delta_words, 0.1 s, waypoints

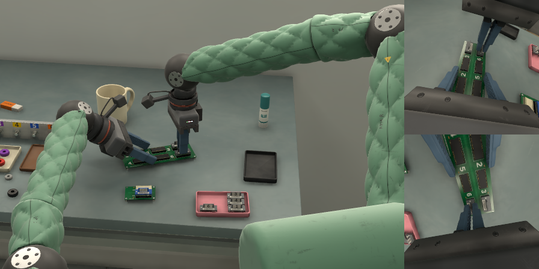R -28 916 1404, 0 100 0, -31 0 95, 6. L -115 925 1393, 77 59 25, 30 0 -95, 59. Camera 947, 1 53 85, 100 -2 0

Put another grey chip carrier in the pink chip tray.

R up 6 tipaway 0 close 6 L down 12 tipnear 1 tipleft 1
